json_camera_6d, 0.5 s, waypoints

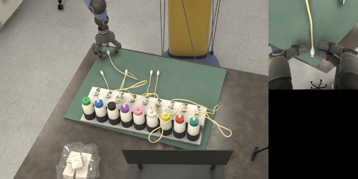R -152 -206 2182, 9 64 77, -98 19 -5, 26, tips 0 -25 158, 15 23 160, -15 24 160. Base. Camera 1548, -8 -64 -77
{"arm": {"position": [-0.152, -0.206, 2.182], "rotation": [0.180, 0.746, -0.641, -0.980, 0.192, -0.051], "gripper": 0.026, "thumb": [0.000, -0.025, 0.158], "index": [0.015, 0.023, 0.160], "middle": [-0.015, 0.024, 0.160]}, "base": [0.000, 0.000, 0.000]}

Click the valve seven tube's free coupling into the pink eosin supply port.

{"arm": {"position": [-0.150, -0.200, 2.188], "rotation": [0.179, 0.745, -0.643, -0.980, 0.192, -0.051], "gripper": 0.011, "thumb": [0.000, -0.018, 0.158], "index": [0.015, 0.014, 0.160], "middle": [-0.015, 0.016, 0.160]}, "base": [0.000, 0.000, 0.000]}
